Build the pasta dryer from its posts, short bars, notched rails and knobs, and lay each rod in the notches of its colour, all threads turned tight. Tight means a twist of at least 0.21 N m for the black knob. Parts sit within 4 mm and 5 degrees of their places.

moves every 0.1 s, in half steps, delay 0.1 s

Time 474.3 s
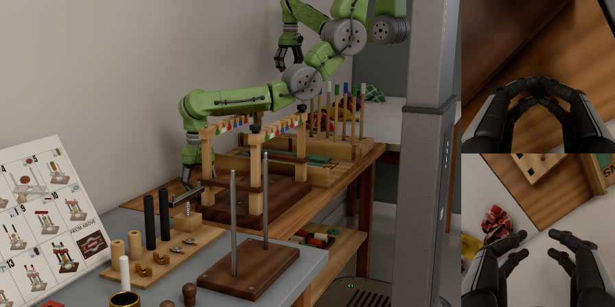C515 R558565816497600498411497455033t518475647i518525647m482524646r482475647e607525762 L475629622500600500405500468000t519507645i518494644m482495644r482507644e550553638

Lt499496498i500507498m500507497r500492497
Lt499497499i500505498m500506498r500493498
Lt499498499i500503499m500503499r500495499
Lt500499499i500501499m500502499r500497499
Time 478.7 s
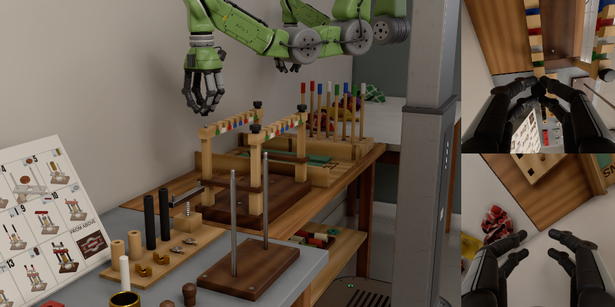C515 R558565816497600498411497455033t518475646i518525647m482524646r482475647e607525762 L483561589501600499581499442002t519509646i518491646m482492646r482508646e546527625

L502514499500498500500i500502500m500502500r500498500
L502506499i500501500
L503498500498500501500t499500500m500499500r500500499
hold
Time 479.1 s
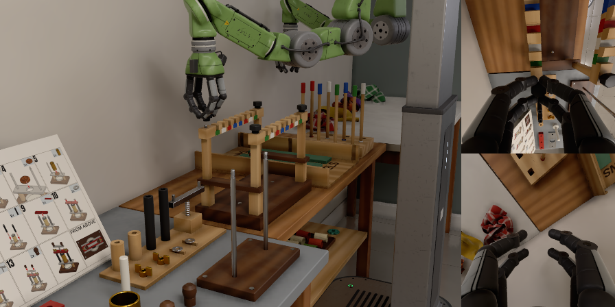C515 R558565816497600498411497455033t518475647i518525647m482524646r482475647e607525762 L484564588501600500583499444001t519509646i518492647m482493646r482508647e546529624

L503498500
Li500500499
hold
hold
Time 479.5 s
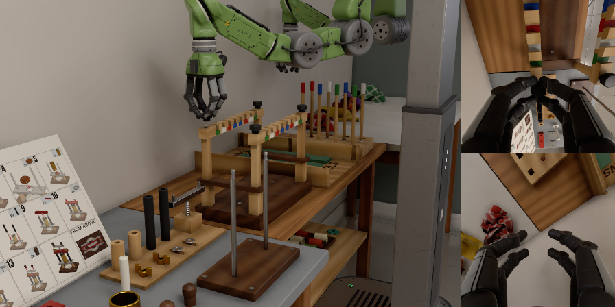C515 R558565816497600498411497455033t518475646i518525647m482524646r482475647e607525762 L484564588500600499583499444002t518509647i518491646m482492646r482509646e546529624

L500508503503500500500i500501500m500502500r500499500
L499516506
L501518504503500500500
L501514502501502502500i500499500m500499500r500501500e501504502
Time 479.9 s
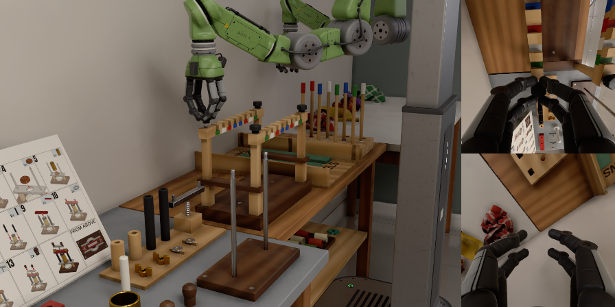C515 R558565816497600498411497455033t518475646i518525647m482524646r482475647e607525762 L484566589500600500583500444002t518509647i518491646m482492646r482509646e546531624

L503506500500516500500
L503504500500536500500t500501500
L503502500500566500500
L503500500501590502500t500499500i500501500m500502500r500499500
